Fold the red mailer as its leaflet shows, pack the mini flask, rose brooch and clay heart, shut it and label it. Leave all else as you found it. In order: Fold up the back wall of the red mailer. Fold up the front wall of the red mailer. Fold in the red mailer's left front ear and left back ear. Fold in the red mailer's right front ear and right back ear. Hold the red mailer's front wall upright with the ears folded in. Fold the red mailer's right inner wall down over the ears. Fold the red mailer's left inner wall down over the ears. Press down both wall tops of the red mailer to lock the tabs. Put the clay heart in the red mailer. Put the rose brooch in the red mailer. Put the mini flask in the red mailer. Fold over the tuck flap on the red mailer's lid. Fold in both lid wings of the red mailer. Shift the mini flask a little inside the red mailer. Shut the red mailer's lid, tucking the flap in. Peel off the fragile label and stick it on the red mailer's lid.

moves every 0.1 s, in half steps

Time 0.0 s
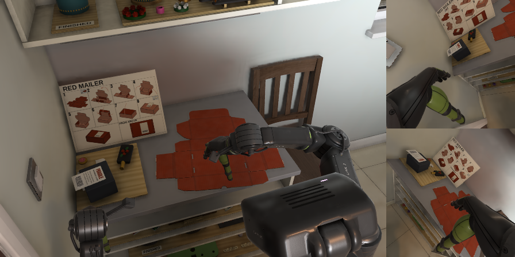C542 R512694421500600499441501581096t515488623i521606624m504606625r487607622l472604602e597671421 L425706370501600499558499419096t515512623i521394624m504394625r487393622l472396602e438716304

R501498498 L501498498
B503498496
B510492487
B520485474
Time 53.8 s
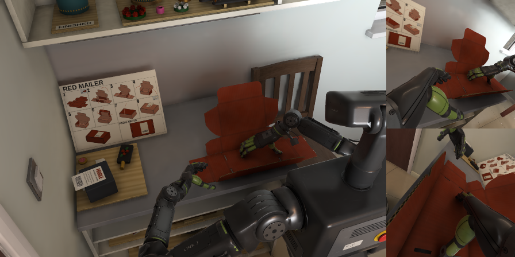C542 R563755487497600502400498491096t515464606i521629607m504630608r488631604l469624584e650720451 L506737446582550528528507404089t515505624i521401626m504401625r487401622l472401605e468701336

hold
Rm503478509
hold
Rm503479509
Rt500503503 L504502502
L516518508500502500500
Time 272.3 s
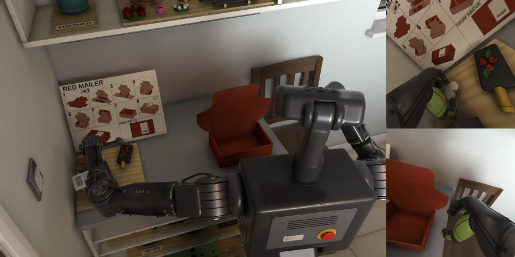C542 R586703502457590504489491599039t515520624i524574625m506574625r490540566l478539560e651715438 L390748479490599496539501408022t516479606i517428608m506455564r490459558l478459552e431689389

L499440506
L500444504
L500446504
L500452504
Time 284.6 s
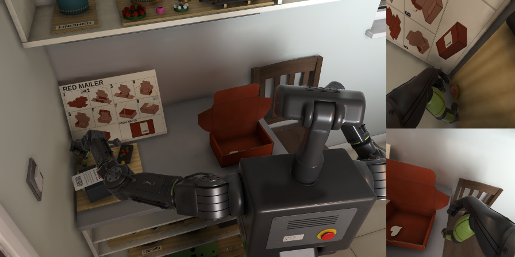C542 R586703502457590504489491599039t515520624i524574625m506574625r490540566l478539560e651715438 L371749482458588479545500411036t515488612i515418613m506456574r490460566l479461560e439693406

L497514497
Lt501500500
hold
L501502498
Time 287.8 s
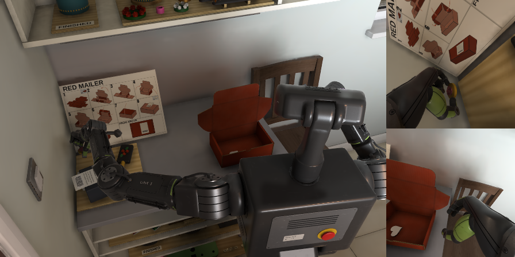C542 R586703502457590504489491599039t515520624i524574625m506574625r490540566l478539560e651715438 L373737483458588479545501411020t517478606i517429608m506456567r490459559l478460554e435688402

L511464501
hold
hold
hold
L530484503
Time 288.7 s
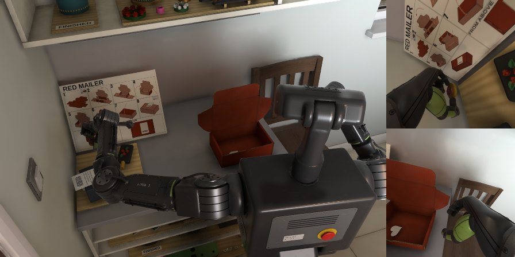C542 R586703502457590504489491599039t515520624i524574625m506574625r490540566l478539560e651715438 L389726484457588480544501410020t517478606i517429608m506456568r490459560l478460554e433685397

L596476498498524499500i500504499
L598486492497534501500t500497499i501505498m500500499
L599494491496542500500r500500499l501499499
L597498490496546500500t499496499i501505498m500500498r500499498
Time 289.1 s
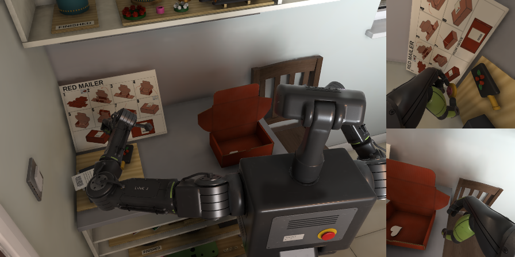C542 R586703502457590504489491599039t515520624i524574625m506574625r490540566l478539560e651715438 L410723484453587489521499402020t517478606i517429608m506456567r490459560l478460554e430684390

L597498490496546500500m500500498l501499498
L595498489496544500500
L597500490496544500500l500500499
L597500490497546501500
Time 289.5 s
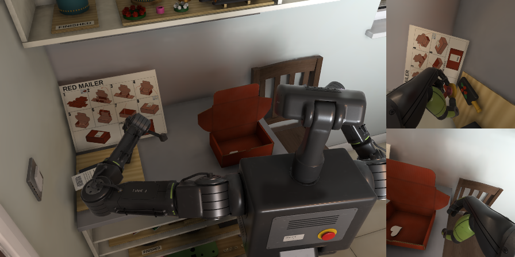C542 R586703502457590504489491599039t515520624i524574625m506574625r490540566l478539560e651715438 L428723482450587501492497400020t516478606i517429607m506456565r490458558l479459552e429682384

L595498489497546501500t501497499e496488489
L594498488496544500500
L593496490496544500500t501496499
L595498491497546501500t500497499
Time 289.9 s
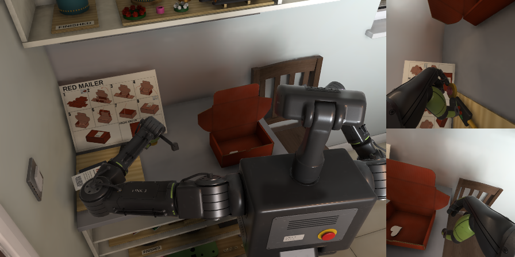C542 R586703502457590504489491599039t515520624i524574625m506574625r490540566l478539560e651715438 L452723480453587518455493411020t517478607i517429607m506456565r490458558l478459552e429680384

L593498490497544501500i501504499l500500501
L595498489496544500500i500503499m500500501r500500501
L593498490496544500500t500498499m500500502
L593498490497544501500r500501502l501501501
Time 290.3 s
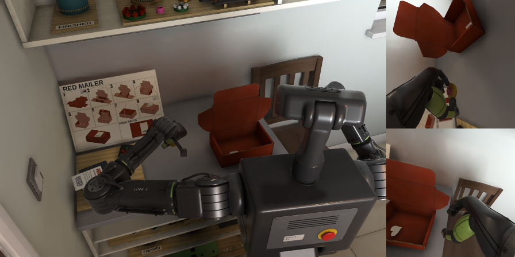C542 R586703502457590504489491599039t515520624i524574625m506574625r490540566l478539560e651715438 L473723479461587530427491432020t517478607i517429607m506456566r490458559l478459553e430683388

L592498492497544501500m500500502l501501501
L596498498496540498500
L599500506498536499500
L593504518497528501500e535526573
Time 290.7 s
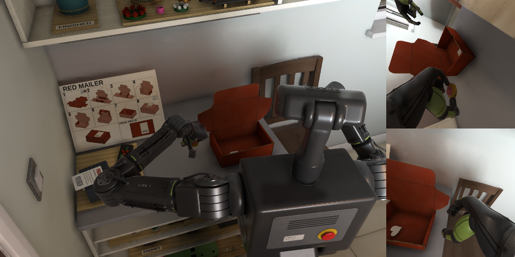C542 R586703502457590504489491599039t515520624i524574625m506574625r490540566l478539560e651715438 L494723479472587540410490458020t517478606i517429607m506456568r490459560l479460554e434688398

L587506531497518501500e541524578
L580506541
L576508546
L573508547
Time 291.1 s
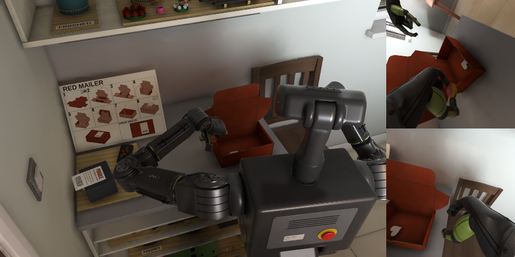C542 R586703502457590504489491599039t515520624i524574625m506574625r490540566l478539560e651715438 L512725488474588540407489465020t517478606i517429607m506456568r490459560l479460554e445694416

L573508547
L570510548
L565516545t500497499
L547532537i501504499m500500499r500500499
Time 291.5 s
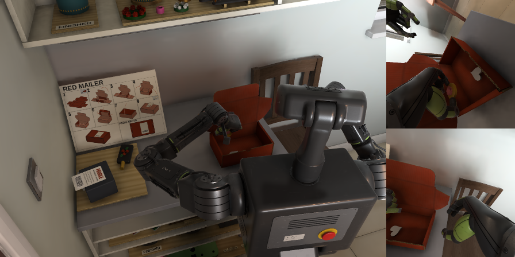C542 R587703502457590504489491599039t515520624i524574625m506574625r490540566l478539560e651715438 L528728498474588540407488465020t517478606i517429607m506456568r490459560l479460554e459698429

L527548528t500496499i501505499m500500498r500499499l500499499
L508556517r500499498
L498558510m500500498l500499499
L496556509i500504499
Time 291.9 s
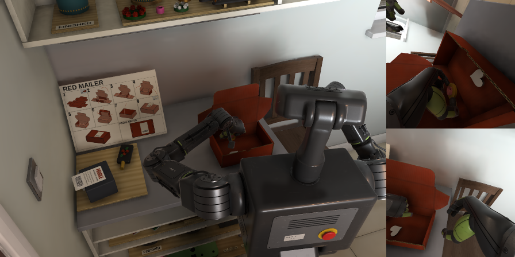C542 R587703502457590504489491599039t515520624i524574625m506574625r490540566l478539560e651715438 L532739503474588540407488465020t517478607i517429608m506456566r490458559l478459553e464703430

L497554507t499498499i500503499m500500501
L497542503r500501501l501501501
L498532499t500498499m500500502
L498526499r500501502
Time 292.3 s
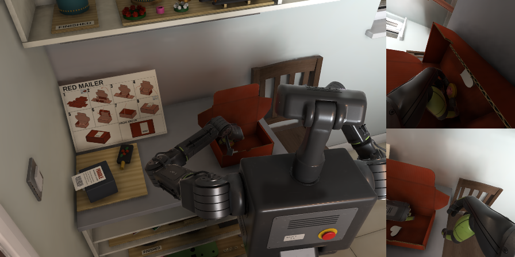C542 R587703502457590504489491599039t515520624i524574625m506574625r490540566l478539560e651715438 L531751505474588541407489465020t516478607i517429608m506456567r490459559l479460554e465707428

L498524499
L501514498
hold
hold
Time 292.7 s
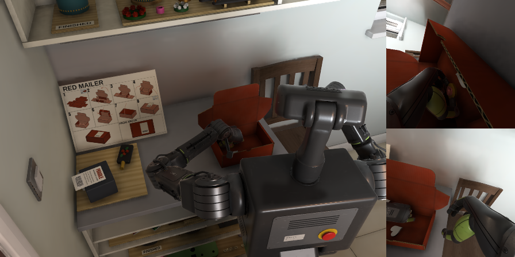C542 R587703502457590504489491599039t515520624i524574625m506574625r490540566l478539560e651715438 L531754505475587541407489465020t517478607i517430607m506456567r490459560l479460554e465708427

Ll500500501
Li500502500
Lt500499500i500501500l500500499
Lt500501500i500499500l500500499
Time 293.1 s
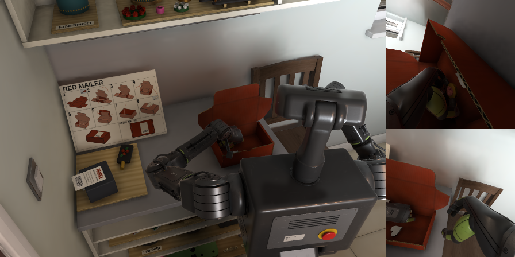C542 R587703502457590504489491599039t515520624i524574625m506574625r490540566l478539560e651715438 L531754505475588541407490465020t517478607i517430607m506456567r490459560l478460554e465708427

Lt500504500i500497500
Lt499504500i499496500
hold
Lt500501500
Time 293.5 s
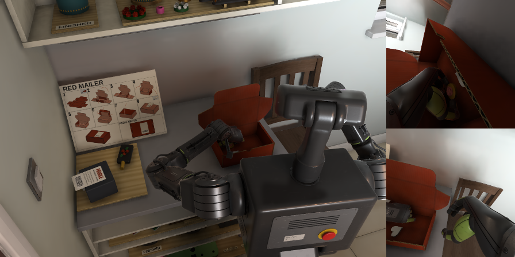C542 R587703502457590504489491599039t515520624i524574625m506574625r490540566l478539560e651715438 L531754505475588541407489465025t516482607i517428606m506456567r490459560l478460554e465708427

Li499497502
Li499497502
Li499496502
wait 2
Li499496502
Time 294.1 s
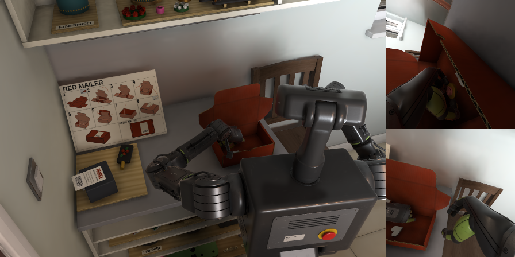C542 R587703502457590504489491599039t515520624i524574625m506574625r490540566l478539560e651715438 L531754505475588541407490465026t517482607i517426606m506456567r490459560l478460554e465708427

hold
hold
Li499496502
hold
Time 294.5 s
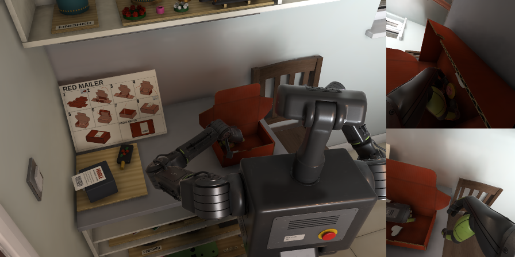C542 R587703502457590504489491599039t515520624i524574625m506574625r490540566l478539560e651715438 L531754505475588541407490465026t517482607i517426606m506456567r490459560l478460554e465708427

L497500497
L497484497i499497502
L499464497i499497502
L503442495i500501500m500500502r500500501l500500502
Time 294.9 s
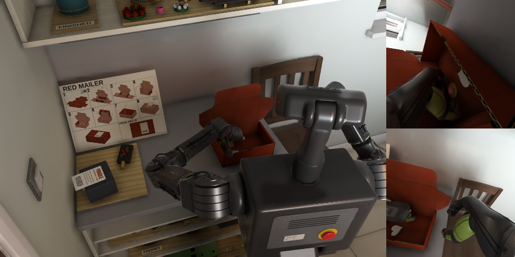C542 R587704502457590504489491599039t515520624i524574625m506574625r490540566l478539560e651715438 L531750505475588541407489465028t517482607i516422608m506456567r490459560l478460554e465707428

L502428490m500501504r500500502l501501504
L502418486i500502499m500501505r500500503
L498416479m500500504r500500503l501501503e484460510
L478426466m500500503l500500502
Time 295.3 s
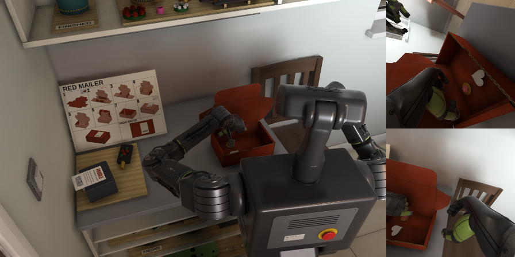C542 R587703502457590504489491599039t515520624i524574625m506574625r490540566l478539560e651715438 L532736503474588541407489465027t517482607i516424608m506457572r490459563l479461557e462700430

L453438454r500500502
L428458445m500500501l500500501
L414474438
L408484436r500501501
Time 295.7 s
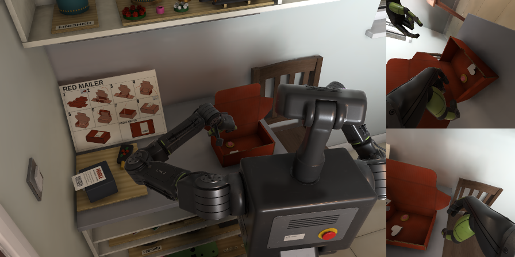C542 R587703502457590504489491599039t515520624i524574625m506574625r490540566l478539560e651715438 L517724491474588541407489465027t517482607i516424608m506457574r490459565l479461559e448694420

L411484439500498500500
L413484449501486498500
L419488461502474496500
L434492476502464496500
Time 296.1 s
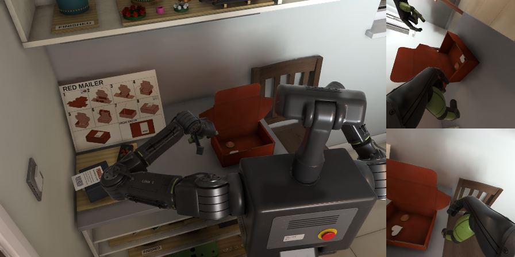C542 R586703502457590504489491599039t515520624i524574625m506574625r490540566l478539560e651715438 L498721479472588539411491456027t517482607i516424608m506457574r490460566l479461559e435689401

L451492493502458496500
L463496503502456496500
L472496507503456495500
L474496508503458495500
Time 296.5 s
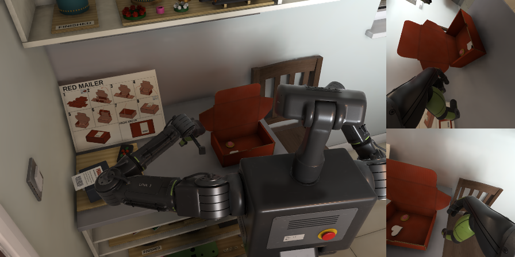C542 R586703502457590504489491599039t515520624i524574625m506574625r490540566l478539560e651715438 L488720479464588530430495429027t517482607i516424608m506457574r490460566l479461559e434688398

L474496508502458496500
L472496507502456496500
L472496509503456495500
L472498509504456495500
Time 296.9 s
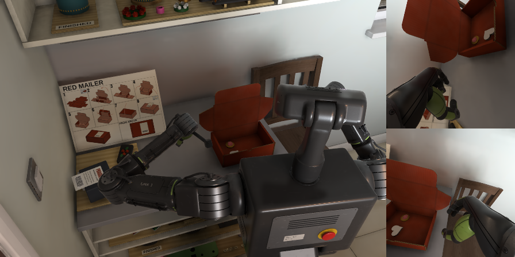C542 R586703502457590504489491599039t515520624i524574625m506574625r490540566l478539560e651715438 L482720481459590518457498410027t517482607i516424608m506457574r490460566l479461559e435690400

L472498507503456497500
L472496507502458496500e510502522
L472494509503458495500
L472496509503456495500
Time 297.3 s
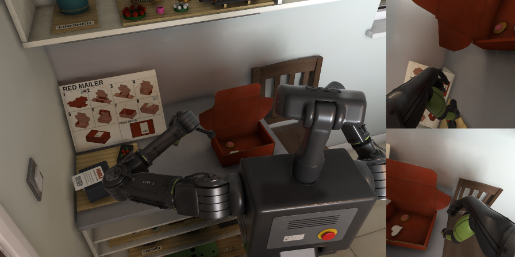C542 R586703502457590504489491599039t515520624i524574625m506574625r490540566l478539560e651715438 L475720483458591505489501401027t517482607i516424608m506457574r490460566l479461559e438692405

L472496509503456497500
L470496508503456497500
L472496509503458495500
L472496509503458495500
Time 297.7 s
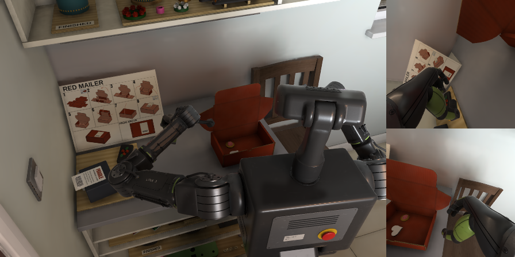C542 R586703502457590504489491599039t515520624i524574625m506574625r490540566l478539560e651715438 L469720484461592495519503402027t517482607i516424608m506457574r490460566l479461559e441694410

L470496508502458496500
L471496506502456496500
L471496506503456497500
L470496508503458497500
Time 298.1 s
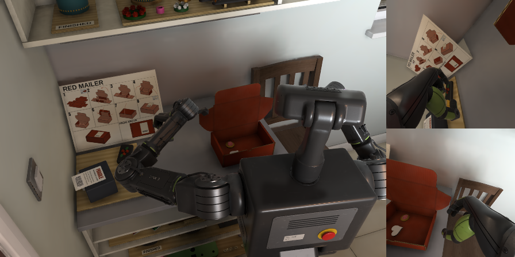C542 R586703502457590504489491599039t515520624i524574625m506574625r490540566l478539560e651715438 L462719486469594483554503416027t517482607i516424608m506457574r490460566l479461559e445695415

L470496508503458495500
L468496507503458495500e513490524
L468498507502456496500e503468521
L471498506502456496500e497450521
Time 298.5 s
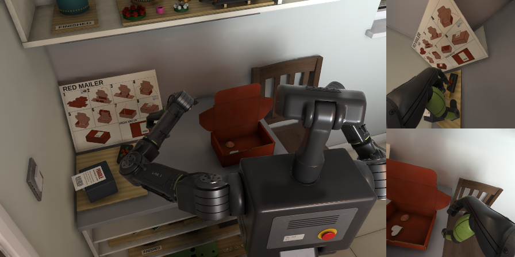C542 R586703502457590504489491599039t515520624i524574625m506574625r490540566l478539560e651715438 L455719488479595476579501438027t517482607i516424608m506457574r490460566l479461559e447692420

L469496505504458495500e496446518
L467494505504456495500e501452518
L466496506503456495500e507460519
L462500507503458495500e510470518
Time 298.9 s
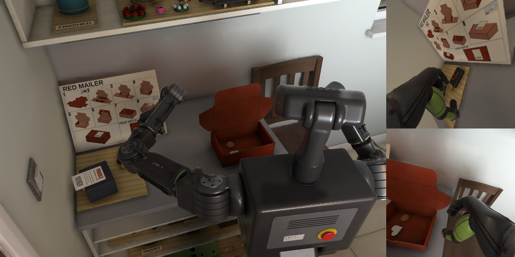C542 R586703502457590504489491599039t515520624i524574625m506574625r490540566l478539560e651715438 L448719490491596473595499468027t517482607i516424608m506457574r490460566l479461559e447681424

L452504504504458495500e510484516
L436512501502464496500e508494510
L421520499502472496500
L416526496503484499500
